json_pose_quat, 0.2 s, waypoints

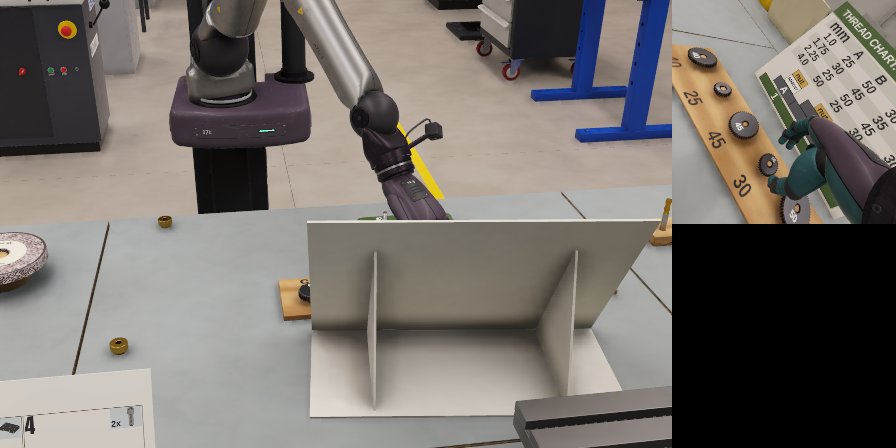R 596 325 69, 1 0 -100, 87 50 1, 50, tips 15 15 124, 24 80 126, 6 79 125, -10 40 66, -21 39 60. Base. Camera 1657 86 699, -88 8 -47, 9 100 0
{"arm": {"position": [0.596, 0.325, 0.069], "rotation": [0.003, 0.502, 0.865, 0.005], "gripper": 0.050, "thumb": [0.015, 0.015, 0.124], "index": [0.024, 0.080, 0.126], "middle": [0.006, 0.079, 0.125], "ring": [-0.010, 0.040, 0.066], "little": [-0.021, 0.039, 0.060]}, "base": [0.000, 0.000, 0.000]}

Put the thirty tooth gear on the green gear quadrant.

{"arm": {"position": [0.596, 0.325, 0.066], "rotation": [0.000, 0.502, 0.865, 0.001], "gripper": 0.049, "index": [0.024, 0.079, 0.126], "middle": [0.006, 0.080, 0.125], "ring": [-0.010, 0.041, 0.065]}}
